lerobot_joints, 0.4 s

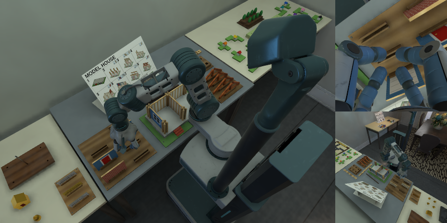R joints 1 -75 13 105 1 62 59, 330 346 964, 1 0 -100, 97 24 0, 27, tips 0 -23 157, 23 0 157, 0 24 157, -23 0 157. Torso joints 571. Base. Camera -103 470 1819, 44 -36 -82, -64 -77 0
{"j1.pos": 0.9, "j2.pos": -74.9, "j3.pos": 13.4, "j4.pos": 105.0, "j5.pos": 0.9, "j6.pos": 61.8, "j7.pos": 59.0, "grip.pos": 17, "thumb_x.pos": 0.0, "thumb_y.pos": -22.8, "thumb_z.pos": 156.8, "index_x.pos": 22.8, "index_y.pos": 0.0, "index_z.pos": 157.0, "middle_x.pos": 0.0, "middle_y.pos": 23.6, "middle_z.pos": 157.2, "ring_x.pos": -23.0, "ring_y.pos": 0.0, "ring_z.pos": 156.9, "t1.pos": 571.1, "forward.pos": 0.0, "left.pos": 0.0, "turn_left.pos": 0.0}

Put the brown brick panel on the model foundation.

{"j1.pos": -10.2, "j2.pos": -68.7, "j3.pos": 24.9, "j4.pos": 90.8, "j5.pos": 0.4, "j6.pos": 64.4, "j7.pos": 39.3, "grip.pos": 17, "thumb_x.pos": 0.0, "thumb_y.pos": -23.5, "thumb_z.pos": 156.9, "index_x.pos": 22.6, "index_y.pos": 0.0, "index_z.pos": 156.8, "middle_x.pos": 0.0, "middle_y.pos": 23.5, "middle_z.pos": 157.3, "ring_x.pos": -23.7, "ring_y.pos": 0.0, "ring_z.pos": 156.9, "t1.pos": 571.1, "forward.pos": 0.1, "left.pos": 0.0, "turn_left.pos": 0.0}
